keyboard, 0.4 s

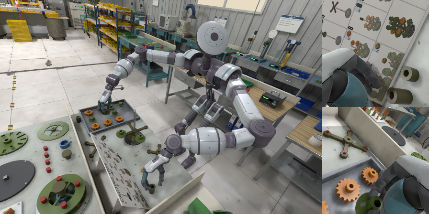R -364 781 999, -1 100 -1, -50 -1 -87, 21, tips 22 38 152, 34 80 154, 9 80 154. L 62 792 411, 16 87 -47, 94 0 34, 42, tips 21 -27 153, 34 -89 155, 9 -89 154. Base. Camera 1643, 7 57 82, 99 -12 0

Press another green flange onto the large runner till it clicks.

R> d74 r22 s39 x16 thumb 1 8 -4 index 0 -3 -1 middle -1 -4 -2
